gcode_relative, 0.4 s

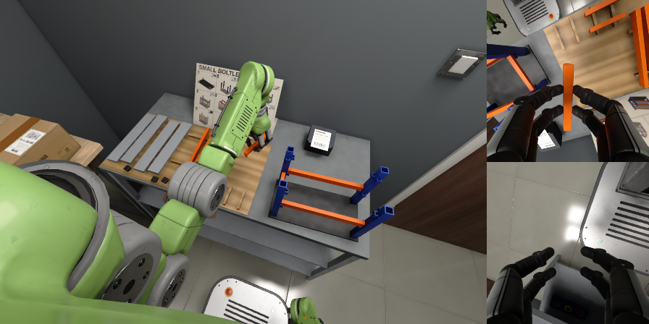R 157 -222 516, -1 -20 -98, -31 93 -19, 40, tips 18 -28 147, 18 28 147, -18 28 147, -18 -28 147. L 564 143 1058, 3 -4 -100, 41 91 -3, 11, tips 18 13 147, 18 -14 147, -18 -13 146, -18 14 146. Base. Head 20 55. Camera 98 20 1625, 54 20 -82, 34 -94 0

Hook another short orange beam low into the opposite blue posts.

T1 G91 G1 X0.2 Y1.1 Z0.5 A-0.1 B0.0 C0.0 S39.8
T2 G91 G1 X0.3 Y2.8 Z-0.5 A-0.1 B0.0 C0.0 S0.0
M100 (base) 39.2 65.0 -8.8
